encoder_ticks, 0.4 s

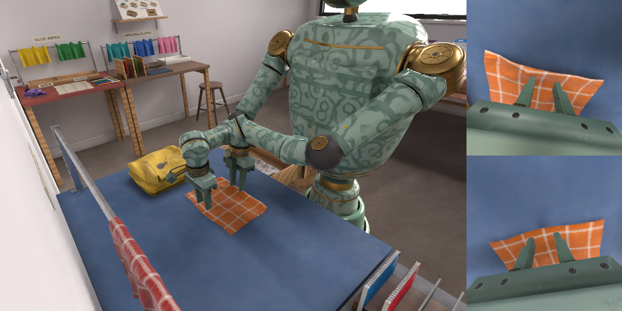R joints 44 7 -32 77 154 136 -25, 516 -135 804, -4 0 -100, 8 -100 0, 37. L joints 62 -14 -88 73 81 -109 126, 375 -145 803, 12 1 -99, -8 100 0, 35. Torso joints 323. Base. Camera 833 501 1376, -49 -71 -50, -81 59 -4
2546,2129,1687,2920,3802,3597,1758,37,2751,1892,1042,2881,2975,813,3480,35,323,0,0,2048

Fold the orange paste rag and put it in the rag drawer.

2574,2142,1647,2890,3863,3574,1795,37,2748,1896,1019,2907,2934,815,3512,35,323,0,0,2048
